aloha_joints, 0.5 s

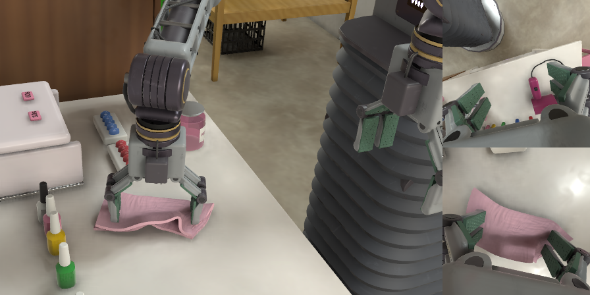R joints 80 8 -94 65 83 -80 -11, 627 46 9, 1 0 -100, -94 35 -1, 111. L joints 102 80 -88 126 -80 100 -133, 428 331 234, 0 0 -100, 0 100 0, 112. Torso joints 260. Camera 871 748 618, -37 -75 -54, -91 40 7
[1.778, 1.390, -1.539, 2.199, -1.402, 1.737, -2.317, 1.00, 1.397, 0.139, -1.649, 1.141, 1.445, -1.403, -0.195, 0.99, 0.260]

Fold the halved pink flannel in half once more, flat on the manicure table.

[1.778, 1.389, -1.539, 2.198, -1.402, 1.737, -2.317, 1.00, 1.393, 0.142, -1.652, 1.150, 1.441, -1.400, -0.188, 0.96, 0.260]
